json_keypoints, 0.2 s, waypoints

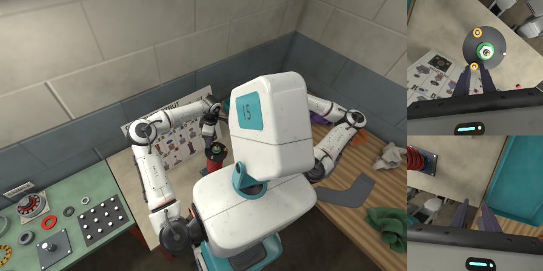R 372 -349 1027, 0 0 -100, 36 -93 0, 36. L 414 -46 1025, 0 0 -100, -80 60 0, 24. Base. Camera -102 238 1856, 54 -27 -80, -42 -91 2
{"right": {"points": [371.9, -348.9, 1147.3, 361.7, -323.4, 1027.3, 381.4, -375.3, 1027.4]}, "left": {"points": [413.7, -46.1, 1145.1, 395.7, -32.3, 1025.2, 431.4, -58.8, 1025.0]}, "base": [0.0, 0.0, 0.000]}

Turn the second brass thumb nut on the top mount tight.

{"right": {"points": [372.1, -349.1, 1147.5, 361.7, -323.5, 1027.4, 381.5, -375.4, 1027.5]}, "left": {"points": [409.2, -44.1, 1145.1, 386.9, -39.9, 1025.2, 430.8, -47.3, 1025.0]}}
